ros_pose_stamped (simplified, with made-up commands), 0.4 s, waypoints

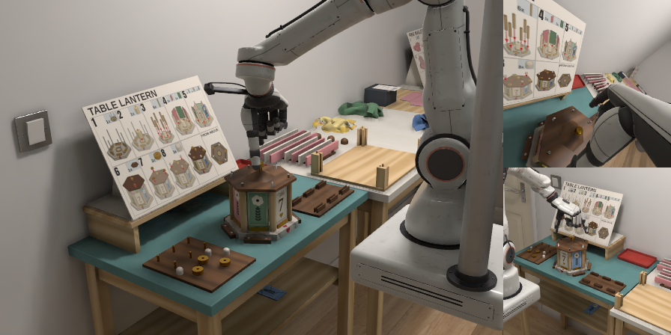R 545 12 218, 0 -6 -100, 54 -84 4, 99, tips 21 -15 175, 22 148 176, 9 62 106, -14 57 93, -30 55 84. Base. Camera -338 1160 720, 58 -73 -35, -79 -61 -3
pose: {position: {x: 0.5447, y: 0.0122, z: 0.2176}, orientation: {x: 0.959, y: 0.282, z: -0.010, w: 0.026}}
gripper: {position: 0.0988}
thumb: {thumb_x: 0.0212, thumb_y: -0.0154, thumb_z: 0.1752}
index: {index_x: 0.0217, index_y: 0.1479, index_z: 0.1760}
middle: {middle_x: 0.0086, middle_y: 0.0615, middle_z: 0.1062}
ring: {ring_x: -0.0139, ring_y: 0.0574, ring_z: 0.0934}
little: {little_x: -0.0300, little_y: 0.0551, little_z: 0.0843}
base: {forward: 0.0000, left: 0.0000, turn_left: 0.000}

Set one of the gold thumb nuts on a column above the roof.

pose: {position: {x: 0.5425, y: 0.0209, z: 0.2280}, orientation: {x: 0.961, y: 0.274, z: -0.006, w: 0.024}}
gripper: {position: 0.0819}
thumb: {thumb_x: 0.0212, thumb_y: -0.0024, thumb_z: 0.1762}
index: {index_x: 0.0216, index_y: 0.1329, index_z: 0.1780}
middle: {middle_x: 0.0084, middle_y: 0.0623, middle_z: 0.1054}
ring: {ring_x: -0.0139, ring_y: 0.0574, ring_z: 0.0935}
little: {little_x: -0.0295, little_y: 0.0552, little_z: 0.0844}
